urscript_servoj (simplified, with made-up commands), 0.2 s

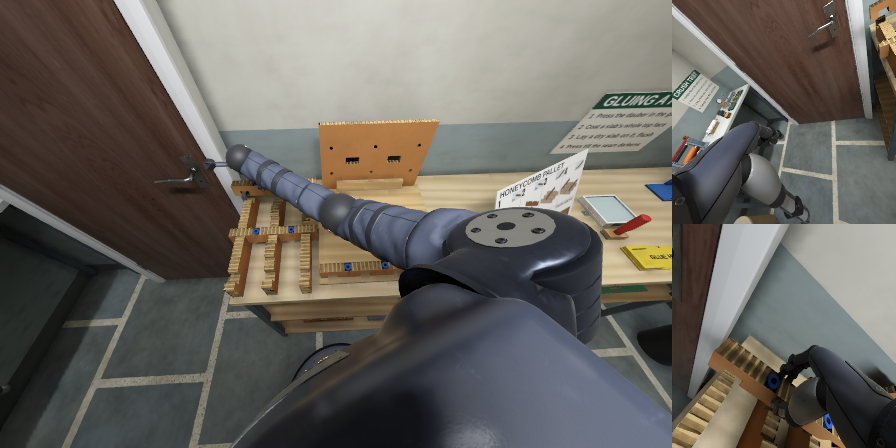R joints 51 3 -30 50 -7 -76 56, 721 -186 145, -2 -3 -100, 83 -56 0, 25, tips 15 27 124, 24 67 125, 6 67 125, -10 43 56, -22 42 51. L joints 41 108 -66 131 54 -33 49, 381 421 256, 0 0 -100, -100 0 0, 96, tips 15 12 123, 21 -106 124, 4 -106 125, -13 -107 122, -28 -104 102. Torso joints 874. Base. Head -38 55. Camera 108 -43 724, 45 -35 -82, -61 -79 0
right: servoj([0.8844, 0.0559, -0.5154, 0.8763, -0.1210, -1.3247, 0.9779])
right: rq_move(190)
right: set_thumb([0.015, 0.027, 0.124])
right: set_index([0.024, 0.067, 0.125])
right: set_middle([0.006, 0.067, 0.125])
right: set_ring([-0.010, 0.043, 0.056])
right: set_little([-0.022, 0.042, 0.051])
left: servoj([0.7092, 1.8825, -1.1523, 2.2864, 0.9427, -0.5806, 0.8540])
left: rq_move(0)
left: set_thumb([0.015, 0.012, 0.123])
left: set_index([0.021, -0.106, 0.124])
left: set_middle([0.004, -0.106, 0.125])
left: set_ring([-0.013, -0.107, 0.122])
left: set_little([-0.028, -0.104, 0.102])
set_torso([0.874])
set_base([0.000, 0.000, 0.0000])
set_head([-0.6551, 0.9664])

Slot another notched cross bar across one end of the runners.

right: servoj([0.8798, 0.0512, -0.5167, 0.8495, -0.1290, -1.2903, 0.9915])
right: rq_move(228)
right: set_thumb([0.016, 0.046, 0.119])
right: set_index([0.022, 0.058, 0.123])
right: set_middle([0.006, 0.057, 0.122])
right: set_ring([-0.010, 0.042, 0.056])
left: servoj([0.7087, 1.8826, -1.1520, 2.2862, 0.9441, -0.5802, 0.8532])
set_base([0.000, 0.000, -0.0003])
